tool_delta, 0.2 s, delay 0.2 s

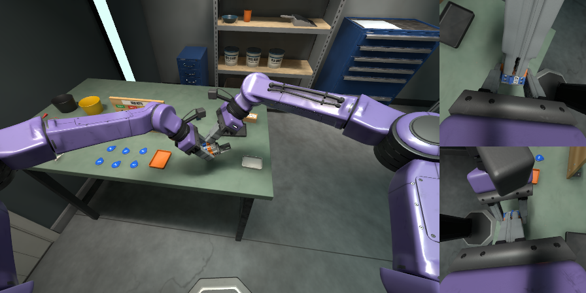R -31 408 414, -62 78 -11, -18 -1 98, 3. L -42 464 408, 59 80 11, 18 1 -98, 48. Camera 578, 0 73 68, 100 0 0

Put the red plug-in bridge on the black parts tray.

R512500469500500500497 L495500505499498499490
